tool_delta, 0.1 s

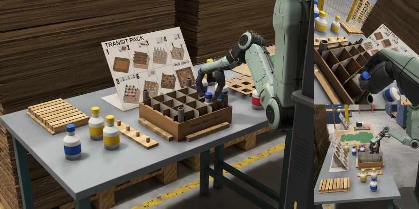R 184 658 1631, -10 99 6, -82 -12 56, 31, tips 19 30 148, 31 80 150, 8 80 150, -13 51 68. Base. Camera 780, -1 39 92, 100 2 0

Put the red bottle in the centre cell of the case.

R497501480500500501511t500496500i499508500m500507500r500499505 B500500500
